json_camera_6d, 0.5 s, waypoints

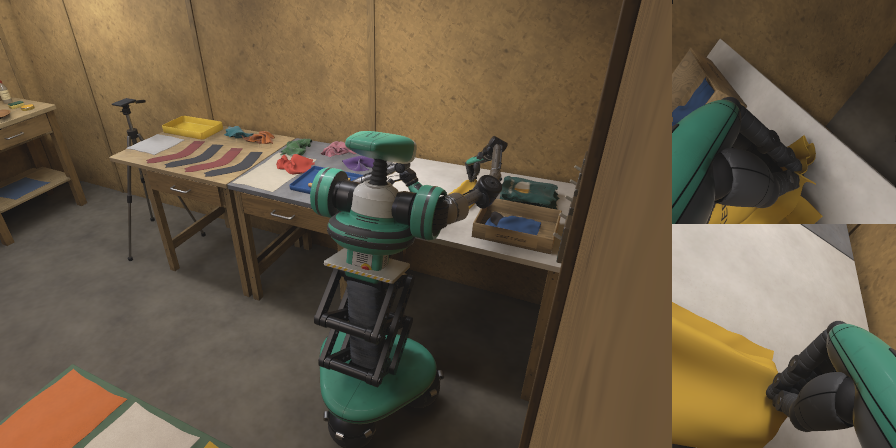R 633 -208 2294, 7 86 51, -66 -34 67, 0, tips 12 45 123, 21 48 125, 1 52 127, -12 47 121, -28 49 109. L 364 -42 2102, 12 83 54, -69 -32 65, 0, tips 13 -40 125, 22 -50 126, 2 -48 126, -12 -47 122, -28 -49 110. Base. Camera 1164, -5 -85 -53
{"right": {"position": [0.633, -0.208, 2.294], "rotation": [-0.747, 0.380, -0.545, -0.661, -0.343, 0.667], "gripper": 0.000, "thumb": [0.012, 0.045, 0.123], "index": [0.021, 0.048, 0.125], "middle": [0.001, 0.052, 0.127], "ring": [-0.012, 0.047, 0.121], "little": [-0.028, 0.049, 0.109]}, "left": {"position": [0.364, -0.042, 2.102], "rotation": [-0.717, 0.451, -0.532, -0.687, -0.325, 0.650], "gripper": 0.000, "thumb": [0.013, -0.040, 0.125], "index": [0.022, -0.050, 0.126], "middle": [0.002, -0.048, 0.126], "ring": [-0.012, -0.047, 0.122], "little": [-0.028, -0.049, 0.110]}, "base": [0.000, 0.000, 0.000]}

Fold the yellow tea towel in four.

{"right": {"position": [0.605, -0.197, 2.335], "rotation": [-0.720, 0.395, -0.570, -0.690, -0.327, 0.646], "gripper": 0.000, "thumb": [0.019, 0.072, 0.108], "index": [0.019, 0.032, 0.116], "middle": [0.004, 0.040, 0.120], "ring": [-0.012, 0.047, 0.121], "little": [-0.027, 0.049, 0.109]}, "left": {"position": [0.341, -0.035, 2.134], "rotation": [-0.697, 0.461, -0.550, -0.707, -0.312, 0.634], "gripper": 0.000, "thumb": [0.019, -0.074, 0.108], "index": [0.019, -0.031, 0.117], "middle": [0.005, -0.038, 0.121], "ring": [-0.012, -0.047, 0.122], "little": [-0.028, -0.048, 0.110]}, "base": [0.000, 0.000, 0.000]}
